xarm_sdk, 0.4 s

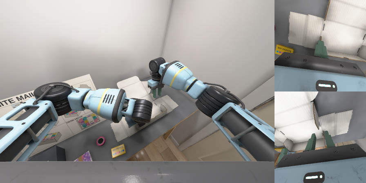R 572 -134 95, -23 -11 -97, 49 -87 -2, 30. L 399 12 73, 27 15 -95, 50 -87 1, 0. Base. Head 0 47. Camera 166 0 566, 68 0 -73, 0 -100 0
right.set_servo_cartesian([571.6, -134.1, 94.6, -178.8, 14.9, 29.4])
right.set_gripper_position(232)
left.set_servo_cartesian([398.6, 12.4, 73.5, 179.6, -18.2, 30.0])
left.set_gripper_position(0)
base.move(0.0, 0.0, 0.0)
head.move(0.0, 47.1)

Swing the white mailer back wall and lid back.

right.set_servo_cartesian([585.2, -126.2, 66.1, -179.2, 15.1, 29.8])
left.set_servo_cartesian([393.7, 8.3, 71.5, 179.6, -18.2, 31.0])
